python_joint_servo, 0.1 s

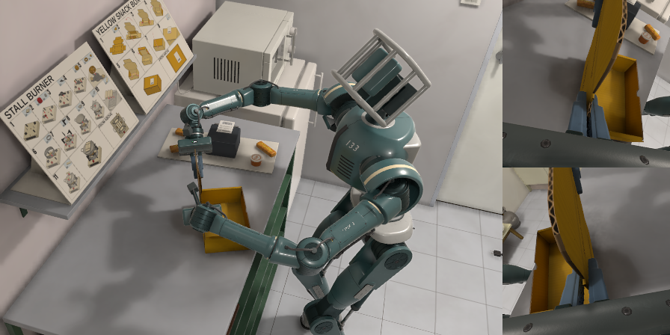R joints 81 34 -77 66 -55 72 -63, 573 -89 173, -4 77 -64, 100 0 -7, 7. L joints 74 31 -64 64 -65 78 -61, 578 86 174, -4 -77 -64, -100 1 6, 3. Torso joints 402. Base. Camera 666 1218 1308, -16 -75 -64, -99 16 5
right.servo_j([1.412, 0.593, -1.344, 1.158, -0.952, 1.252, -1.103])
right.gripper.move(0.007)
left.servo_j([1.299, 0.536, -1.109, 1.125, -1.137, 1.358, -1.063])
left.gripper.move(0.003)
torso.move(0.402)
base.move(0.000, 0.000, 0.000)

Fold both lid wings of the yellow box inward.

right.servo_j([1.411, 0.594, -1.345, 1.161, -0.954, 1.247, -1.098])
right.gripper.move(0.005)
left.servo_j([1.299, 0.533, -1.110, 1.122, -1.133, 1.361, -1.057])
left.gripper.move(0.024)
